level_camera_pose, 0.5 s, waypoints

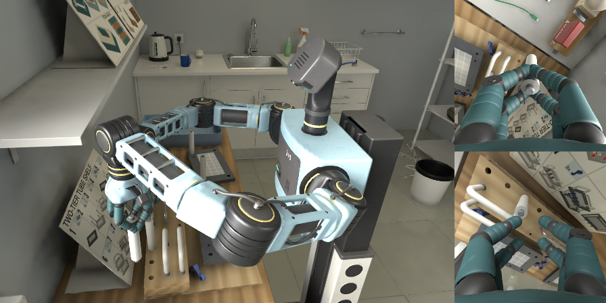R -232 630 798, 0 100 1, -74 0 67, 22, tips 19 -19 131, 19 19 131, -19 19 131, -19 -19 131. L -205 509 567, 0 100 1, -78 0 -63, 0, tips 19 4 130, 19 -5 131, -19 -5 130, -19 4 130. Base. Camera 859, 1 49 87, 100 -2 0
R442657449500600501426500567022t500500500i500500500m500500500r500500500 L449627392500600501422500437000t500500500i500500500m500500500r500500500 B500500500

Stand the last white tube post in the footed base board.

R443663444500600500408500540022m500499500 L449627392500600500422500437001t500473481i500541464m500538467r500461467
